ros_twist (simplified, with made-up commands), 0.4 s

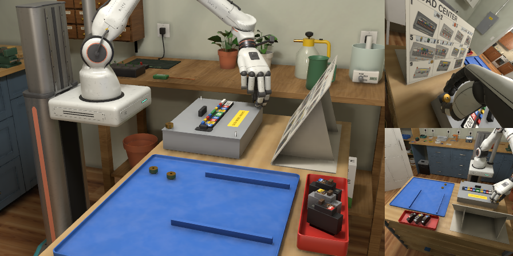R 631 166 94, -1 -1 -100, 54 -84 0, 30, tips 21 41 177, 34 92 178, 9 92 178, -14 57 89, -30 55 81. Base. Camera 950 -1406 599, -32 87 -36, 94 34 -2

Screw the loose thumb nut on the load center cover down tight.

twist: {linear: {x: -0.004, y: 0.002, z: -0.004}, angular: {x: 0.01, y: 0.03, z: 1.80}}
gripper: {position: 0.030}
thumb: {thumb_x: 0.000, thumb_y: 0.000, thumb_z: 0.000}
index: {index_x: 0.000, index_y: 0.000, index_z: 0.000}
middle: {middle_x: 0.000, middle_y: 0.000, middle_z: 0.000}
ring: {ring_x: 0.000, ring_y: 0.000, ring_z: 0.007}
little: {little_x: -0.001, little_y: 0.001, little_z: 0.005}
cmd_vel: {linear: {x: 0.000, y: 0.000}, angular: {z: 0.000}}
